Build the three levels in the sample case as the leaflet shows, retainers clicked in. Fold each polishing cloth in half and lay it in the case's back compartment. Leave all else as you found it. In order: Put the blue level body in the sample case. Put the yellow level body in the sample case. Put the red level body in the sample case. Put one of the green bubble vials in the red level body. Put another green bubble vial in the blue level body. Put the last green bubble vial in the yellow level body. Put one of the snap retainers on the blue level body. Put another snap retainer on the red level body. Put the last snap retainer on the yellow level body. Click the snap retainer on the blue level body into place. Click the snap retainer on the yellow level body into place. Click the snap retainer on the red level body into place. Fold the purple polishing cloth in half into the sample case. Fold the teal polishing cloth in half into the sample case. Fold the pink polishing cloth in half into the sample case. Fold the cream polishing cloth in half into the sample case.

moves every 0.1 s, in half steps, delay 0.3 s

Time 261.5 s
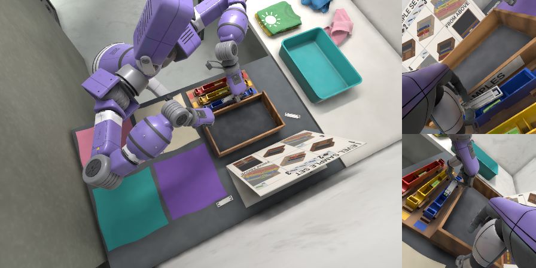C572 R509705328502600495593501538029t515517624i515577625m507544574r490540566e430672274 L547718369515599507456501590006t518468607i518440608m506455564r490458558e543664462

L502510501
L500510500
L500510500
L500510500
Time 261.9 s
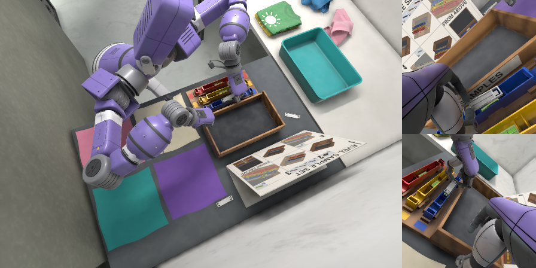C572 R509705328502600495593501538029t515517624i515577625m507544574r490540566e430672274 L547719369509599508458497591006t518468607i518440608m506455564r490458558e543665463

L500510500
hold
hold
hold
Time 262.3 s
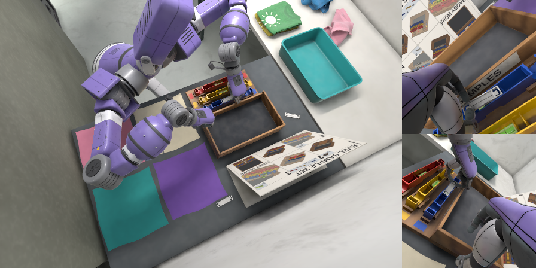C572 R509705328502600495593501538029t515517624i515577625m507544574r490540566e430672274 L547721369510599508458497591006t518468607i518440608m506455564r490458558e543665462

L500502500
L500504500
L500506500
L500506500
hold
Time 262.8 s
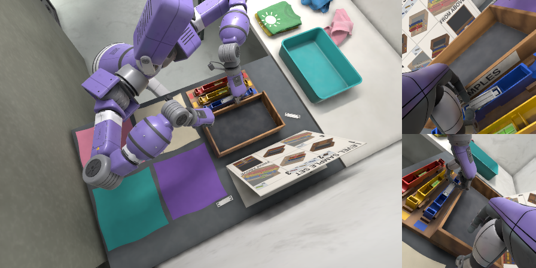C572 R509705328502600495593501538029t515517624i515577625m507544574r490540566e430672274 L547722369510599508458497591006t518468607i518440608m506455564r490458558e543666462

hold
L500502500500500500500
hold
hold
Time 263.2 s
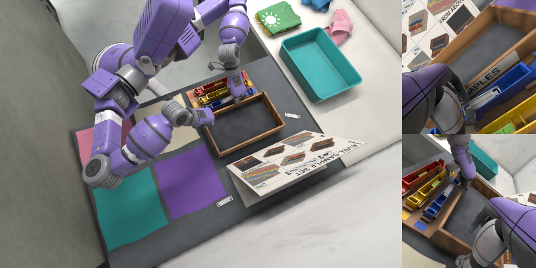C572 R509705328502600495593501538029t515517624i515577625m507544574r490540566e430672274 L547723370510599507458497591006t518469607i518440608m506455564r490458558e543666462

hold
L501500498
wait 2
Lt500498498i500502499
Lt500499500i500499500
Lt500501500
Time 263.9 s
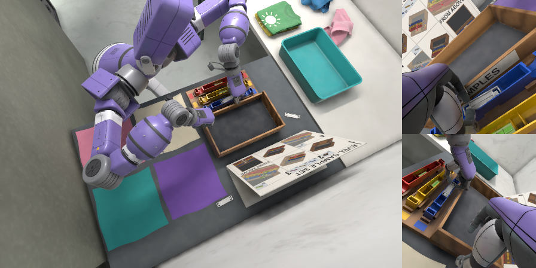C572 R509705328502600495593501538029t515517624i515577625m507544574r490540566e430672274 L547723370510599507458497591006t518469607i518441608m506455564r490458558e543666463

Lt500502500i500498500
Lt500503500i500497500
Lt500504500i500495501
Lt500504499i499490500m500501504r500501503
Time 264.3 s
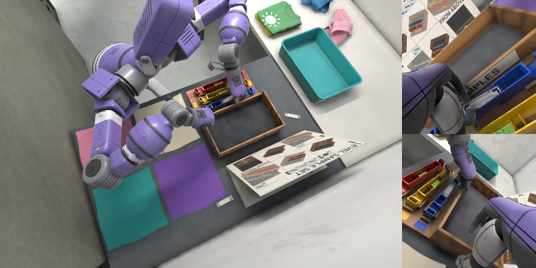C572 R509705328502600495593501538029t515517624i515577625m507544574r490540566e430672274 L547723369510599507458497591007t518469608i518441608m506455564r490458558e543666462

Lt499502499i498489501m500501506r500501505
Li498489501m500501507r500501506
Li498490502m500500505r500501505
Lm500500504
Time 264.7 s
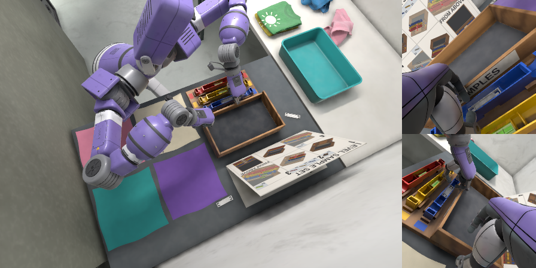C572 R509705328502600495593501538029t515517624i515577625m507544574r490540566e431672274 L547723370510599507458497591011t518473607i519439607m506455565r490458558e543666463

Lr500501502
hold
Li499498502r500500501
hold
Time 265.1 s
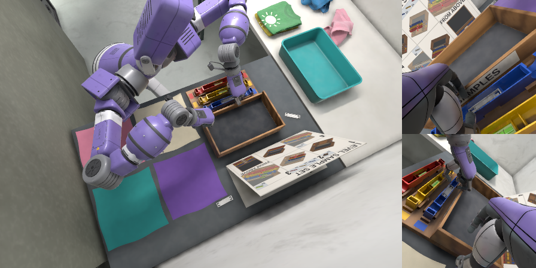C572 R509705328502600495593501538029t515517624i515577625m507544574r490540566e430672274 L547722369510599507458498591016t517474606i517430607m506456574r490460566e543666463

Li499499502
hold
Rt500499500i500502500
Rt500493501i499508501 Li499499501
Rt500483502i499518501 Li500500501
Rt500476500i500524499
Rt501478498i501520497 Li500500501
Li500500501
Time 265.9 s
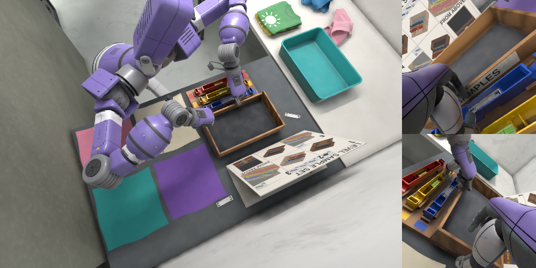C572 R509705328502600495593501538040t515510625i514586627m507544574r490540566e430672274 L547722369510599507458498591015t517474606i517431608m506456574r490460566e543666463

Rt500494498 Li500501501
Li500501500
hold
Li500501500
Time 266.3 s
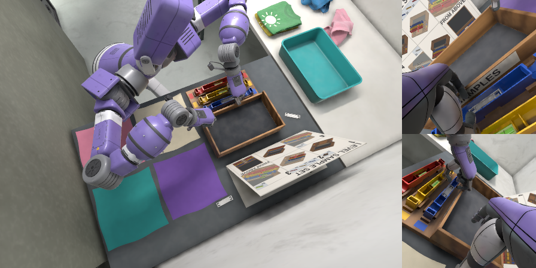C572 R509705328502600495593501538071t516488623i515605624m507544574r490540566e430672274 L547722369510599507458498591015t517474606i517431608m506456574r490460566e543666463

hold
Li500501500
hold
R502500496500502500500t500510502i500490502 L499498502
R502502486500508500500t500516502i500484502 L498480504
R504502471502516501500t500516499i500484497 L505458504
R505502459503524499500t500512494i500488492 L520440509
R507504449503530499500t500510487i500489484 L544440514499500502500
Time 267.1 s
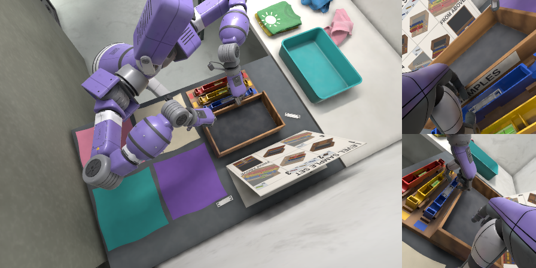C572 R509705328502600495593501537065t515492624i515600625m507544574r490540566e430672273 L547722369510599507458498591014t517474606i517433608m506456574r490460566e543665463

R509504439502534501500t501510484i501489485 L576454520497500503500
R510504432502538501500t501510487i501490490 L601470524496502505500
R510504430502540501500t501512493i501490497 L611480526
R510506432503540499500t500502498i500500499e483498499 L610480528497500503500e506518502
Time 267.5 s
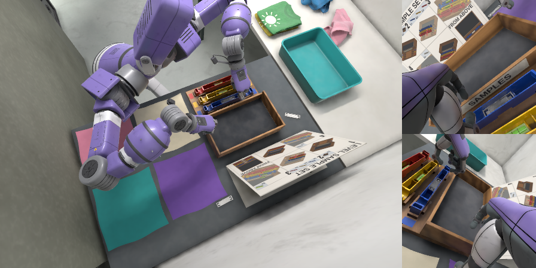C572 R510705319501600496598500520037t515510616i515581614m507544574r490540566e426673273 L553710372509599507458498591014t517474606i517433608m506456574r490460566e541665466

R508506431503540499500t500501500i500499500 L606480526497500503500e509512495
R510504432502538501500t500502500i500497500 L596482524
R510504430502538501500 L579484519498500499500
R512508431500538500500t500504499 L560488513498500499500
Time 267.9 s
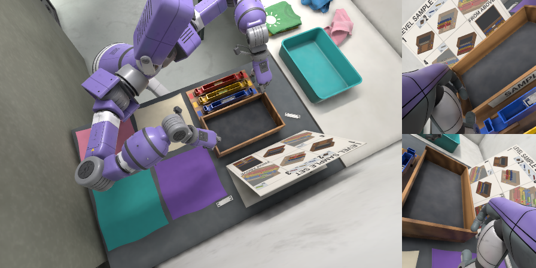C572 R512706305500600498600500492023t516520607i517573607m507544574r490540566e422674272 L575705377506600504458499591014t517474606i517433608m506456574r490460566e542669467

R515514430500540500500t500501500i500499500 L542492509
R519520430500538500500t501503499i501497499m500500499r500500499 L525496507500500500500
R522524424500538500500t501502500i500501500m499500500r500500501
R524526423498540499500i500498500r499500500e522504501
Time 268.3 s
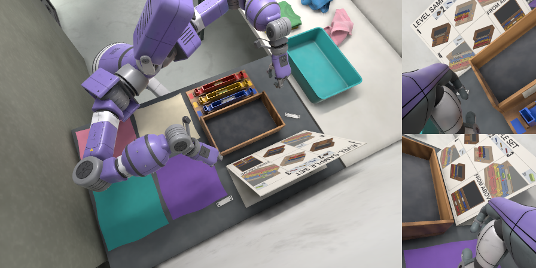C572 R514707292499600500595501468019t516522606i517569608m507544574r490540566e422674272 L589703380505600502459500591014t517474606i517433608m506456574r490460566e543668465

R523526425498540499500i499501501m500500501r500500501e525498502
R525526426498540499500i500501500
R523526425498538499500i500501500
R524530428500538500500
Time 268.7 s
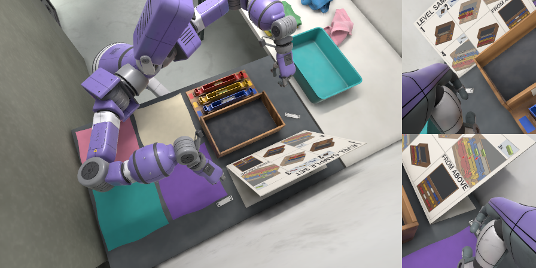C572 R519713275499600500580501440016t517525606i517568608m506544574r490540566e427676272 L592702381505600503459500591014t517474606i517433608m506456574r490460566e543668464

R523536431498536499500
R522544440498534499500
R519548451496528498500
R514546467498520499500
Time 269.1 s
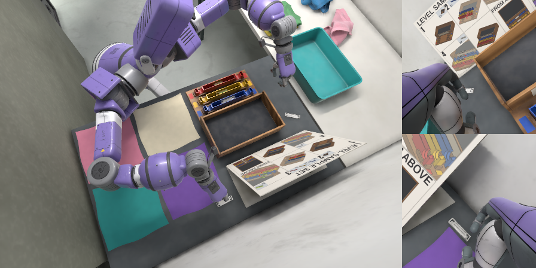C572 R524718260499600501561501421016t517525606i517569608m506544574r490540566e434678273 L592702381505600503459500591014t517474606i517433608m506456574r490460566e543668464

R508534482498512499500
R505522489
R502510494498502499500
hold
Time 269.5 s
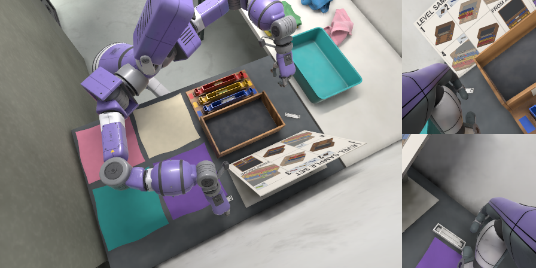C572 R527728251500600500546500411016t517525606i517569608m506544574r490540566e440681273 L592702381505600503459500591014t517474606i517433608m506456574r490460566e543668464

hold
hold
hold
R500502500t500502500i500499500
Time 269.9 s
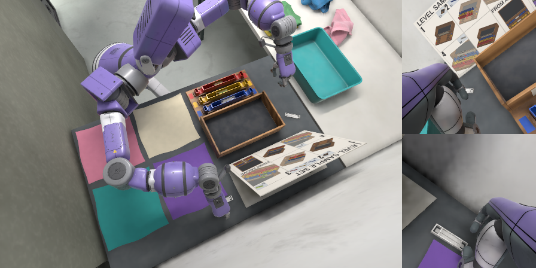C572 R528730250500600499544499410016t517525606i517569608m506544574r490540566e440682274 L592702381505600502459500591014t517474606i517433608m506456574r490460566e543668464

R500506500i500497499m500500499r500500499
R503510499i500498500m500499500r499500500e502496501
R503512499m500500499r500500499
R503512499499500497500t500503499i500497499m500500498r500500498
R501514498t500499500i500499500m500501500r501500500
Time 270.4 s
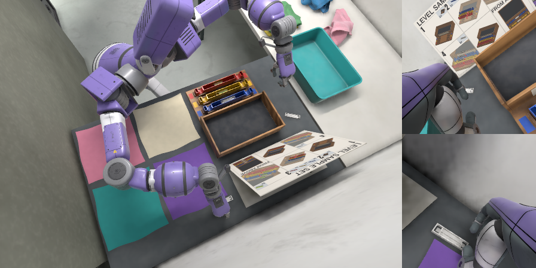C572 R528731250500600499544499410014t517527606i517567607m506544574r490540566e440682274 L592702381505600503459500591014t517474606i517433608m506456574r490460566e543668464

R500516500t500502499i500497499m499500500
R500516500t500500501i500501501m500500502r500500501
R500514500
R500510500
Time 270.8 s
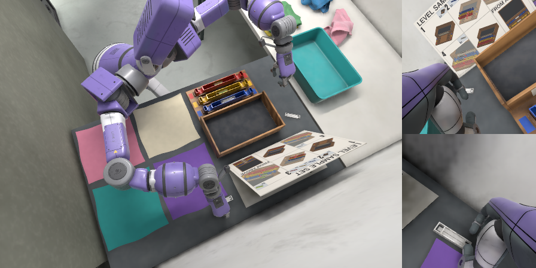C572 R528734249501600499544498410012t517527606i517565607m506544573r491540565e440683273 L592702381505600502459500591014t517474606i517433608m506456574r490460566e543668464

R500506500
R500504500
hold
R500502500
